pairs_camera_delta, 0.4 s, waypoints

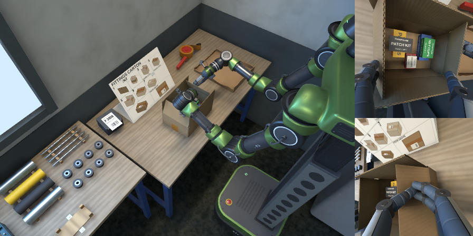R 114 -213 1608, -61 54 57, 52 -28 81, 0, tips 0 -3 144, 12 5 146, -12 5 146. L 73 -83 1482, 4 25 97, 57 -80 18, 126, tips 0 75 146, 12 -77 146, -12 -78 145. Base. Camera 1368, 1 -58 -82

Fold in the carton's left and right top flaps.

R: position x=-13 y=+32 z=+13 rotation rx=+0.2 ry=+0.3 rz=-0.8 grip=+1 thumb thumb_x=+0 thumb_y=+8 thumb_z=-5 index index_x=+0 index_y=-8 index_z=-4 middle middle_x=+0 middle_y=-8 middle_z=-3 | L: position x=+17 y=+3 z=+45 rotation rx=-4.6 ry=-2.9 rz=+1.9 index index_x=+0 index_y=+4 index_z=+2 middle middle_x=+0 middle_y=+8 middle_z=+4 | base forward=+0 left=-1 turn_left=+0.0
